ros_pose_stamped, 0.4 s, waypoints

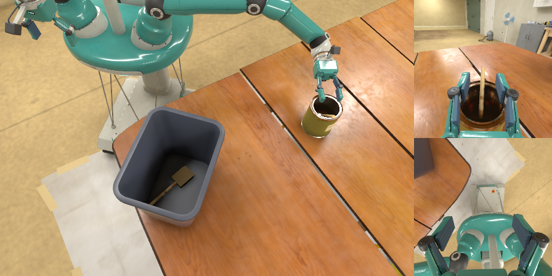R 436 46 1178, 0 0 -100, 0 -100 0, 96. L 247 836 930, 96 26 -10, 26 -97 0, 46. Camera 961 586 1796, -47 -12 -88, -24 97 0
right_pose: {position: {x: 0.4363, y: 0.0456, z: 1.1783}, orientation: {x: -1.000, y: 0.000, z: 0.001, w: 0.001}}
right_gripper: {position: 0.0960}
left_pose: {position: {x: 0.2470, y: 0.8358, z: 0.9302}, orientation: {x: -0.734, y: -0.095, z: -0.667, w: 0.090}}
left_gripper: {position: 0.0456}

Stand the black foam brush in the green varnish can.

right_pose: {position: {x: 0.4360, y: 0.0455, z: 1.1786}, orientation: {x: -1.000, y: 0.000, z: 0.000, w: 0.001}}
left_pose: {position: {x: 0.2059, y: 0.8253, z: 0.9813}, orientation: {x: -0.735, y: -0.096, z: -0.666, w: 0.087}}
left_gripper: {position: 0.0480}
